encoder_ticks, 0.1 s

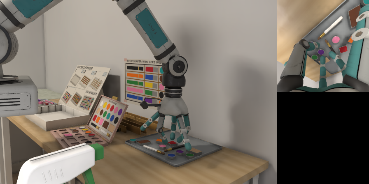R joints 12 41 101 1 38 -23, 590 -107 58, 0 1 -100, 98 19 0, 38, tips 0 -27 147, 113 -37 129, 16 22 147, -16 22 147, -109 -35 133. Torso joints 681. Base. Camera 111 -809 347, 44 89 -15, 90 -44 2
2180,2519,3196,2056,2479,1783,38,0,-27,147,113,-37,129,16,22,147,-16,22,147,-109,-35,133,681,0,0,2048

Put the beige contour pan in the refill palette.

2189,2598,3062,2053,2529,1776,38,0,-27,147,113,-37,129,16,22,147,-16,22,147,-112,-36,130,681,0,0,2048
